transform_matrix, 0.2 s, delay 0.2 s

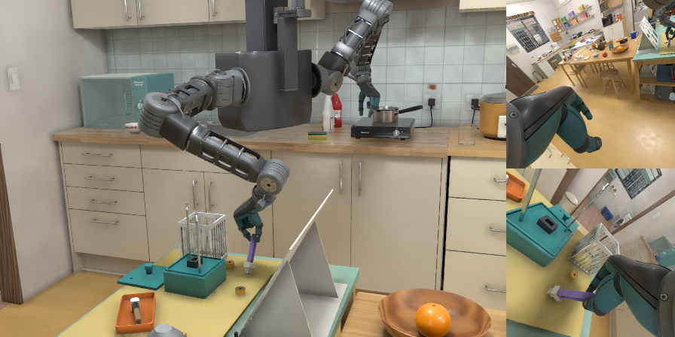R 345 -354 106, -5 27 -96, -94 -34 -5, 2, tips 15 34 124, 16 55 125, 7 45 64, -10 42 56. L -17 546 332, -2 -17 -98, -99 17 -1, 23, tips 15 -20 124, 15 -73 125, 7 -43 74, -10 -40 66. Base. Camera 1470 -1204 644, -77 59 -23, 61 79 -3
right matrix: 0.336 -0.941 -0.047 0.345 -0.903 -0.336 0.269 -0.354 -0.269 -0.047 -0.962 0.106; gripper: 0.002; thumb: 0.015 0.034 0.124; index: 0.016 0.055 0.125; middle: 0.007 0.045 0.064; ring: -0.010 0.042 0.056
left matrix: -0.165 -0.986 -0.024 -0.017 -0.971 0.167 -0.172 0.546 0.174 -0.005 -0.985 0.332; gripper: 0.023; thumb: 0.015 -0.020 0.124; index: 0.015 -0.073 0.125; middle: 0.007 -0.043 0.074; ring: -0.010 -0.040 0.066
base: 0.000 0.000 0.000

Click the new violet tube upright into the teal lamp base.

right matrix: 0.270 -0.948 -0.171 0.360 -0.737 -0.318 0.597 -0.390 -0.620 -0.035 -0.784 0.116; gripper: 0.000; thumb: 0.016 0.041 0.121; index: 0.017 0.047 0.122; middle: 0.007 0.045 0.063; ring: -0.010 0.041 0.057
left matrix: -0.165 -0.986 -0.025 -0.017 -0.971 0.167 -0.172 0.546 0.173 -0.005 -0.985 0.332; middle: 0.007 -0.043 0.073
